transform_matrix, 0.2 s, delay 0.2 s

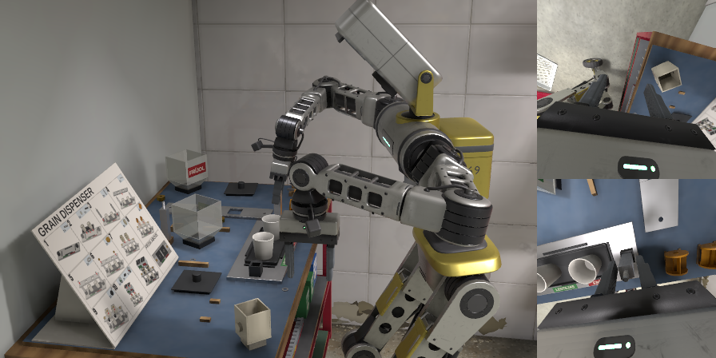R 365 -246 891, 17 -5 -98, -26 -97 0, 34. L 344 370 977, 0 0 -100, 96 -27 0, 66. Base. Camera 484 1582 1628, -5 -94 -35, -100 6 -3
right matrix: 0.951 -0.259 0.168 0.365 -0.255 -0.966 -0.047 -0.246 0.174 0.002 -0.985 0.891; gripper: 0.034
left matrix: 0.265 0.964 -0.001 0.344 0.964 -0.265 0.003 0.370 0.003 -0.002 -1.000 0.977; gripper: 0.066
base: 0.000 0.000 0.000

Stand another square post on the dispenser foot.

right matrix: 0.951 -0.258 0.168 0.370 -0.254 -0.966 -0.044 -0.245 0.174 -0.001 -0.985 0.921
left matrix: 0.265 0.964 0.000 0.344 0.964 -0.265 0.004 0.370 0.004 -0.001 -1.000 0.977
